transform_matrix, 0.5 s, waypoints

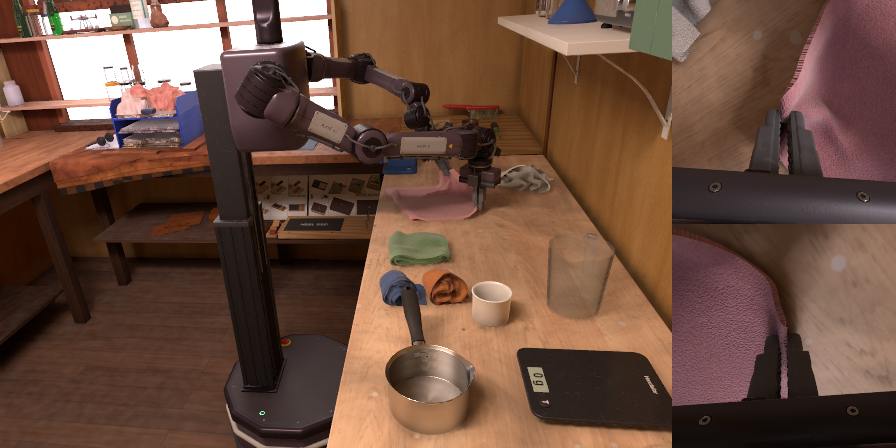R 634 39 906, 3 4 -100, 83 -56 0, 5. L 553 221 957, 47 2 -88, -55 -78 -30, 6. Base. Camera 404 -1392 1514, -13 90 -42, 99 11 -7
right matrix: 0.563 0.826 0.030 0.634 0.825 -0.564 0.041 0.039 0.051 0.001 -0.999 0.906; gripper: 0.005
left matrix: 0.695 -0.545 0.469 0.553 -0.624 -0.781 0.016 0.221 0.358 -0.304 -0.883 0.957; gripper: 0.006
base: 0.000 0.000 0.000

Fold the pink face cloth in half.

right matrix: 0.562 0.827 0.031 0.632 0.825 -0.563 0.042 0.038 0.052 0.002 -0.999 0.958; gripper: 0.000
left matrix: 0.694 -0.546 0.469 0.551 -0.625 -0.781 0.017 0.220 0.357 -0.305 -0.883 1.008; gripper: 0.007
